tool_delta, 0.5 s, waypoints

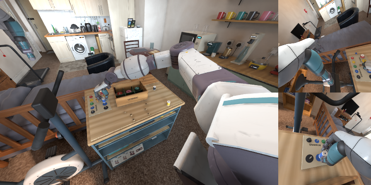R -300 541 564, 0 100 0, -100 0 9, 18, tips 21 38 153, 34 77 154, 9 76 154. L -491 129 431, 0 100 0, 73 0 -68, 119, tips 22 14 152, 30 -130 154, 6 -130 154. Camera 621, 0 64 77, 100 0 0

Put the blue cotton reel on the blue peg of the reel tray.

R500500512500499501486t501508497i499495499m500496499 L499500500499500500500
